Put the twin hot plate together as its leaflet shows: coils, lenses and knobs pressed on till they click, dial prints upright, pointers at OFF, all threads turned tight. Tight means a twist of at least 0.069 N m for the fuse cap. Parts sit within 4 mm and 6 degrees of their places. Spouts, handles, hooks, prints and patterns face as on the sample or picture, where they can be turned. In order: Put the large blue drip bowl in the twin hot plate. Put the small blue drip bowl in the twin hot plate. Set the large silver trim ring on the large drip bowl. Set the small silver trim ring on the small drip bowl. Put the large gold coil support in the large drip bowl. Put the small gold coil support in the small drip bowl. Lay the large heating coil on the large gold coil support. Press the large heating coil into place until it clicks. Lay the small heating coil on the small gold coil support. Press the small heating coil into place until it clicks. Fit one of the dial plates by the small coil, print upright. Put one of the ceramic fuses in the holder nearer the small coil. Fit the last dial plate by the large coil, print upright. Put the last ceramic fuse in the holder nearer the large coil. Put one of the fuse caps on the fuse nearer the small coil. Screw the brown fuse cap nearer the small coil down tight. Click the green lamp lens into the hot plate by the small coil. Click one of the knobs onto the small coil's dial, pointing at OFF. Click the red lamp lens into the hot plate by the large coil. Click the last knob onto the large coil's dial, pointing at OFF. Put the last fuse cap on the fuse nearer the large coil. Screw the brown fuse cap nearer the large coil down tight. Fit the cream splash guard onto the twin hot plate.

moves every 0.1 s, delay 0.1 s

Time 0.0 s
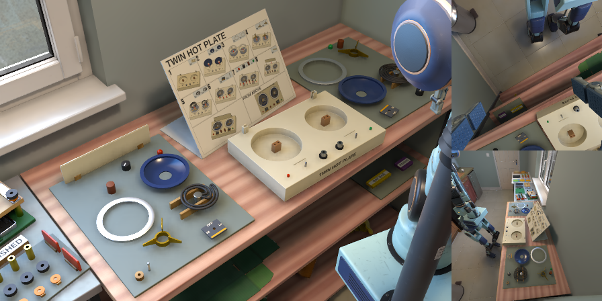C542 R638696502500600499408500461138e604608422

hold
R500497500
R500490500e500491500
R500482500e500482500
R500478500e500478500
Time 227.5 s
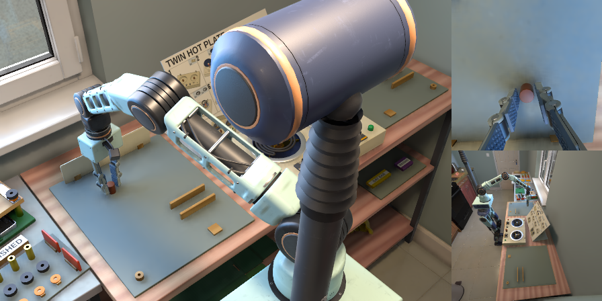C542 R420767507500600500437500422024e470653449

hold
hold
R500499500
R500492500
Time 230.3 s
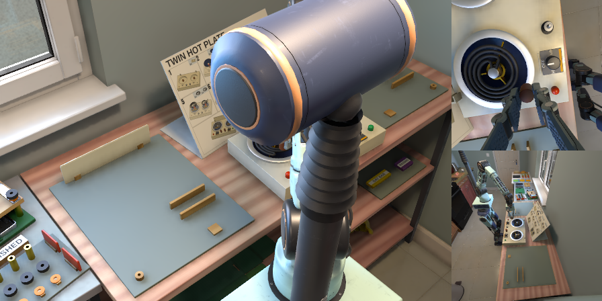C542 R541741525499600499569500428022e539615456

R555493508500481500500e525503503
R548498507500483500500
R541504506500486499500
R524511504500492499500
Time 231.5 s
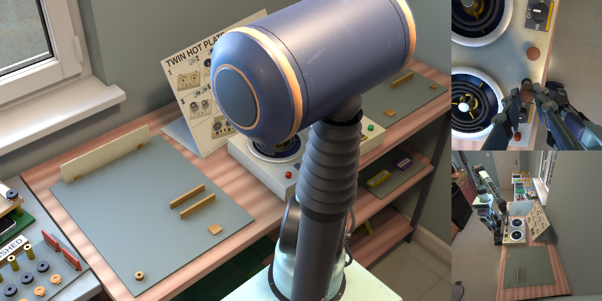C542 R568745528500600499588499453022e556620460

R500511499
R500509500501500500500
R500508500501501500500e506504502
R500505500500509501500e506503501
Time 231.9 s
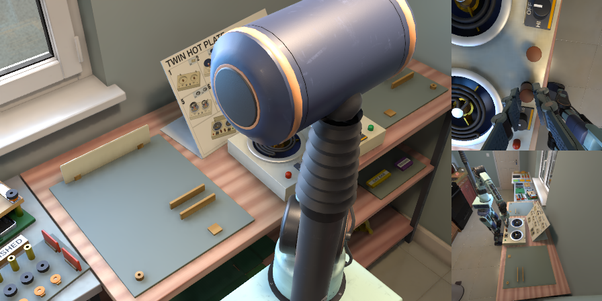C542 R568750528500600499588500453022e557622462

R500502500501521500500e499500501
R500502500500536500500
R500502500500548500500
R500502500500555500500
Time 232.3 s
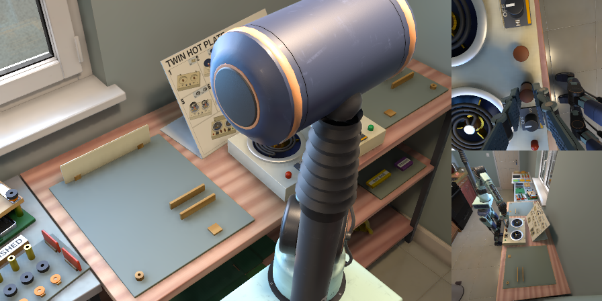C542 R568751528499600499563500422022e557623462

R500502500500555500500
R499502501500557500500
R499502501500556500500
R499502501500557500500
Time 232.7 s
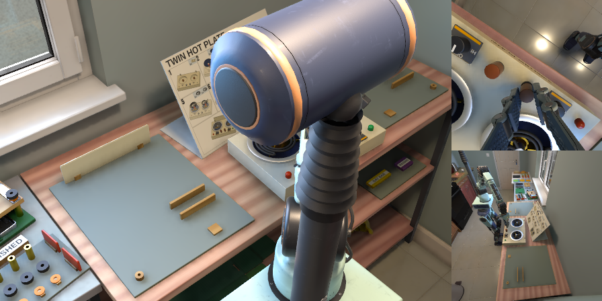C542 R568751528500600500485499401022e549623464

R500502501500556500500
R500502501500557500500e479505506
R499503501500556500500
R499503501500558500500
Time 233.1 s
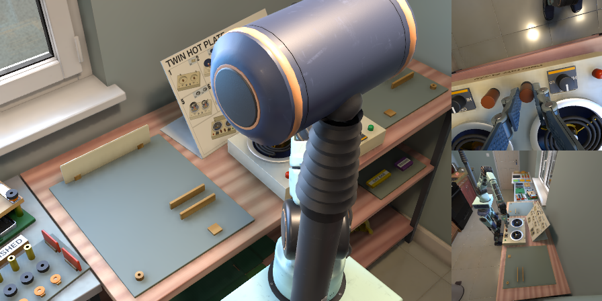C542 R568751528500600500417500444022e542624466

R500502501500557500500
R500502501500556500500
R500502501500556500500
R500502501500557500500e480510506
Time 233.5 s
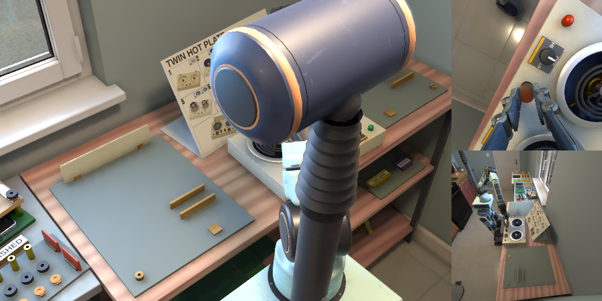C542 R568751528500600500403500524022e534626468

R500502501500558500500
R500502501500558500500
R500502501500557500500
R500502501500556500500
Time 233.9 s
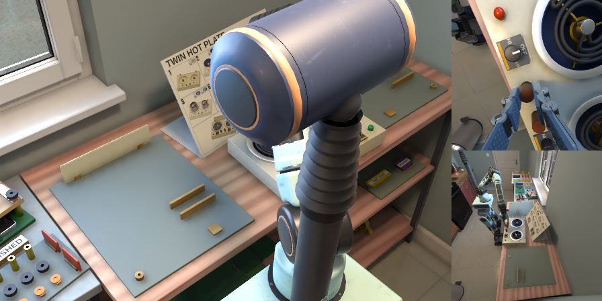C542 R568751528500600499454501589022e526630470

R500502501501556500500e481514506
R500502501501557500500
R500502501500557500500
R500502501500557500500
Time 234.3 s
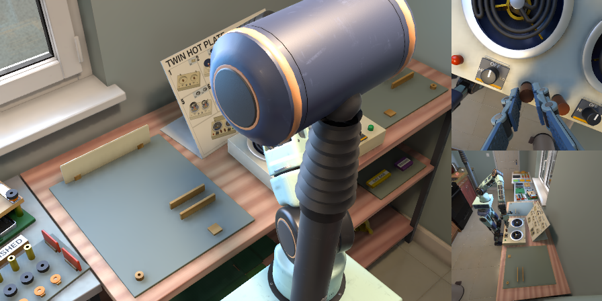C542 R568751528500600499535500594022e518635472

R500502500501556500500
R500503500501556500500
R500503500500557500500e484518506
R500503500500556500500
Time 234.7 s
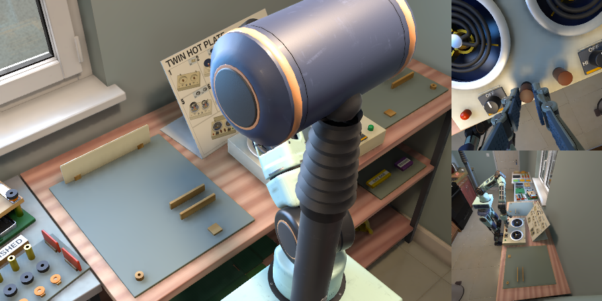C542 R568751528500600499593500537022e512640474

R500503500500553500500
R500503500500542500500e488516503
R500502500500529500500
R500502500500516500500e493510502
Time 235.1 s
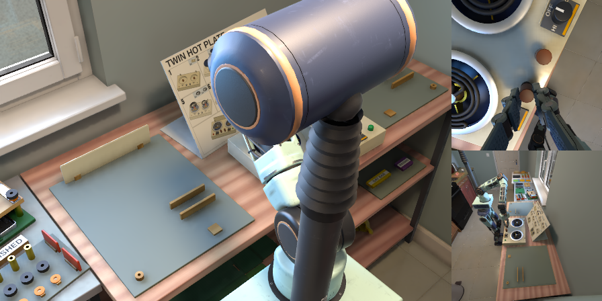C542 R568751528500600500595500469022e507647475

hold
hold
hold
R500502500500500500511
hold
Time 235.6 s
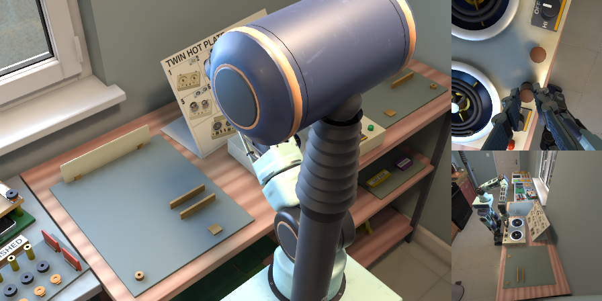C542 R568751528500600500592500461022e505649476

hold
hold
R500500500500495500500
R500500500500485500500
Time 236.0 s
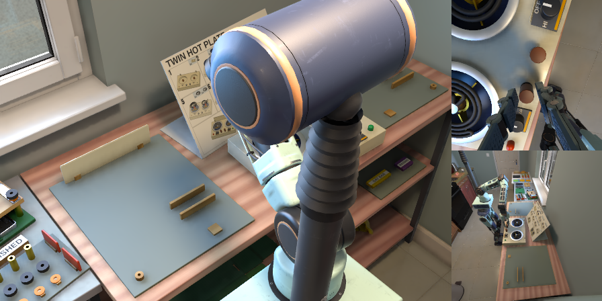C542 R568751528500600499592500461033e505649476

R500500500500472500500
R500499500500458500500
R500500500500448500500
R500500501500445500500e510487496
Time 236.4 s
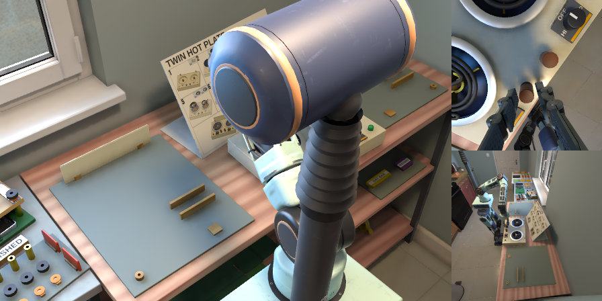C542 R568751528500600499600500500033e508646475

R500500500501445500500
R500499500501444500500
R500499500500444500500e513486496
R500500500500443500500
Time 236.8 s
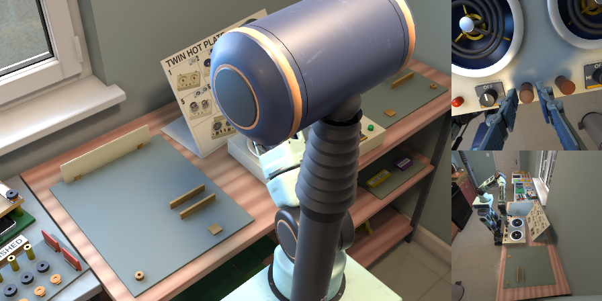C542 R568751528500600500568500573033e513639473

R499500501500444500500
R500499500500444500500
R500499500500445500500e514490496
R500500500500444500500
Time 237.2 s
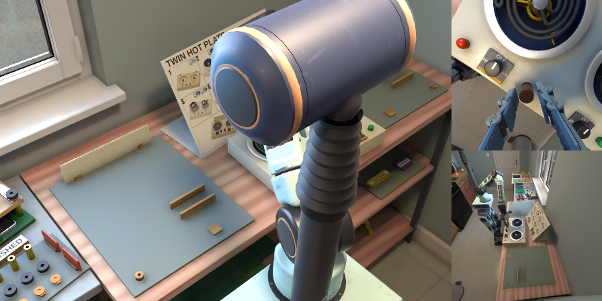C542 R568751528500600500490500600033e520634472

R500500500500445500500
R501499500500444500500
R500500500500445500500
R500500500500445500500
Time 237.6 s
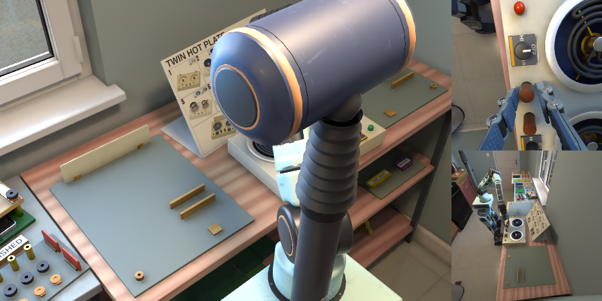C542 R568751528500600499426500568033e527629470

R500500500500444500500
R500499500500443500500
R500499501500445500500e515494496
R500500500500445500500
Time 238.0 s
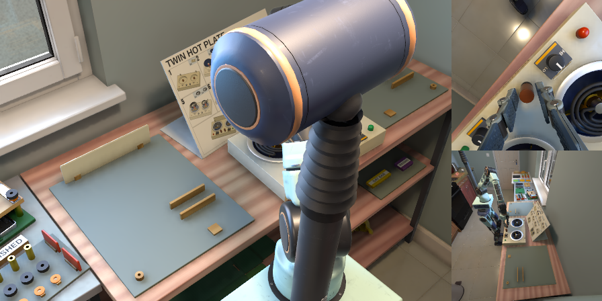C542 R568751528500600499402500480033e535626468

R499501500500444500500
R500500500500443500500
R500499500500445500500
R500500500500444500500
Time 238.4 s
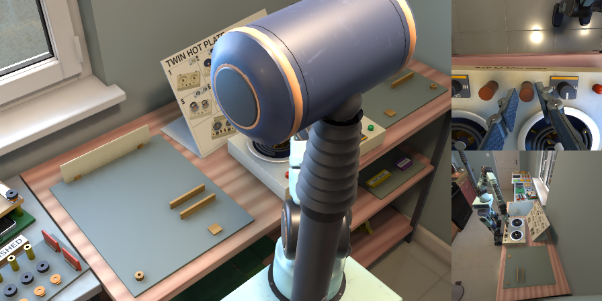C542 R568751528500600499440500420033e542624466

R500500500500446501500e515498496
R500500500500445501500
R500499500500452500500
R500499500500465500500
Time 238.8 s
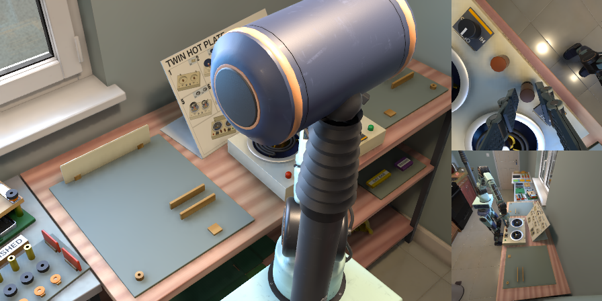C542 R568751528499600499529499404033e550623464

R500500500500479500500
hold
hold
R500500499500500500500
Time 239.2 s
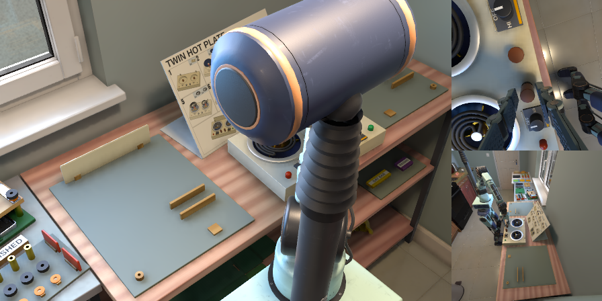C542 R568751528500600499560499420033e553623463

hold
R500500500
R500500501500500500485
hold
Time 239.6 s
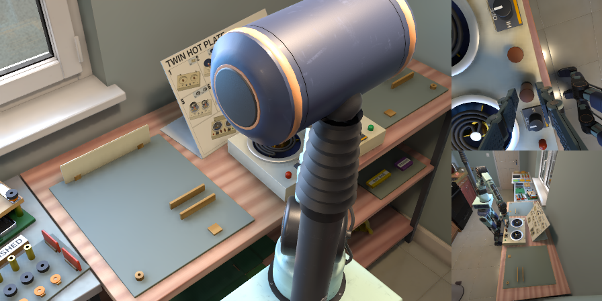C542 R568751528500600499560499420033e553623463

hold
hold
R499500500
hold
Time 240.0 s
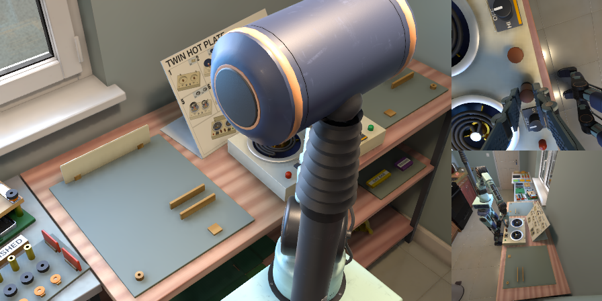C542 R568751528500600499560499420023e553623463

R499500500501506500495
R499500500500515500500
R499500500500528500500
R499500500500542500500
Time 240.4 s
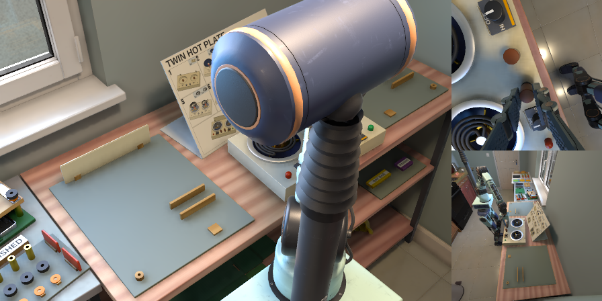C542 R568751528500600499552499415023e552623463

R499500500500551500500
R499500501500555500500
R499500501500557500500
R499500501500557500500e479503505
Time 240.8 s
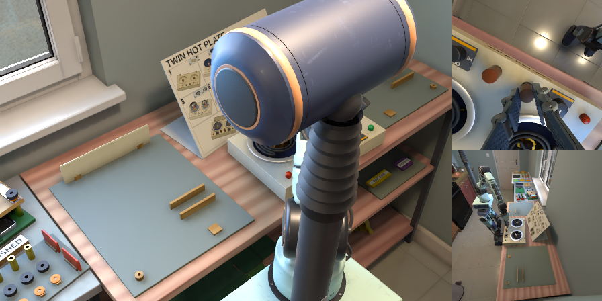C542 R568751528500600499474499404023e546623465

R499500501500556500500
R499500501500556500500
R499500501500556500500
R499500501500556500500
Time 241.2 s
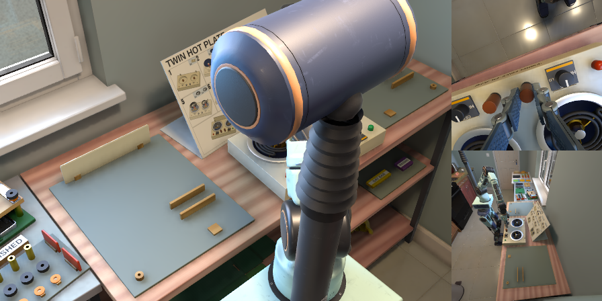C542 R568751528500600499416499446023e538625467

R500500501500555500500
R500500501500555500500e480509505
R500500501500556500500
R500500501500556500500
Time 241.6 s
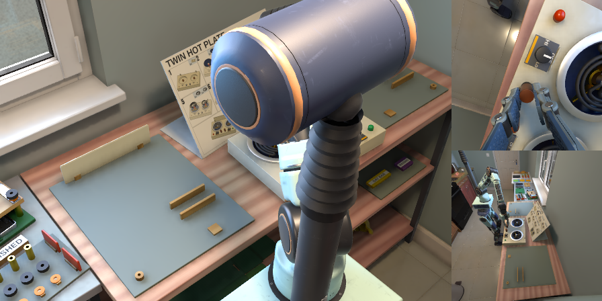C542 R568751528500600499407500536023e530628469

R500500501500556500500
R500500501500556500500
R500500501500556500500
R500500501500556500500e481513505
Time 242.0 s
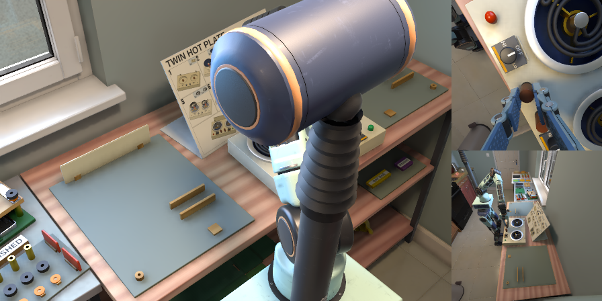C542 R568751528500600499464501593023e523632471

R500500500500556500500
R500500500500556500500
R500500500500557500500
R500500500500556500500e484516505
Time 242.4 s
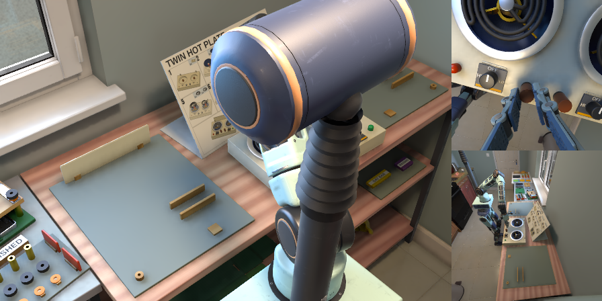C542 R568751528500600500545500589023e516637473

R500500500500556500500
R500500500500555500500
R500500500500556500500
R500500500500555500500e488516504
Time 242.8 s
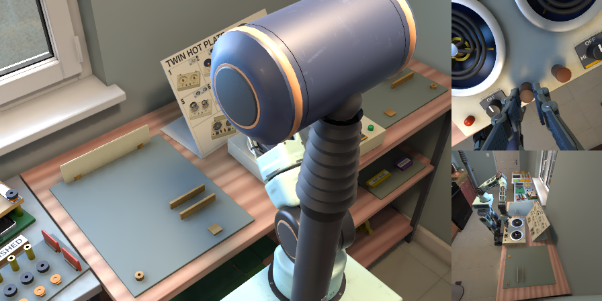C542 R568751528501600500593500537023e509643475

R500500500500547500500
R500500500500535500500
R500500500500521500500
R499500500500509500500
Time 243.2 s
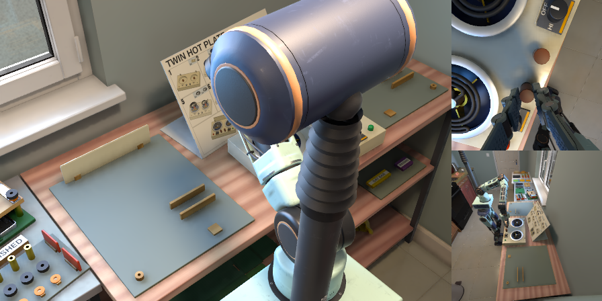C542 R568751528501600499594499465023e505649476

hold
hold
R500500500500500501510
hold
